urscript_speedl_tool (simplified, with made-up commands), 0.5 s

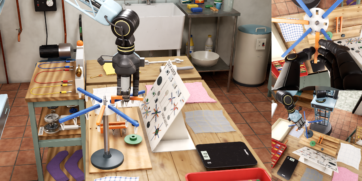R -35 603 1261, 0 99 10, 9 -10 99, 6, tips 0 -16 175, 30 14 178, 0 13 178, -30 13 178. Camera 1714, 0 42 91, 100 0 0

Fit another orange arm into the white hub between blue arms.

speedl(in_tool([0.000, -0.004, 0.025, 0.00, 0.00, 0.00]), a=5)
rq_move(255)
set_thumb([0.000, 0.000, 0.000])
set_index([0.000, 0.000, 0.000])
set_middle([0.000, 0.000, 0.000])
set_ring([0.000, 0.000, 0.000])
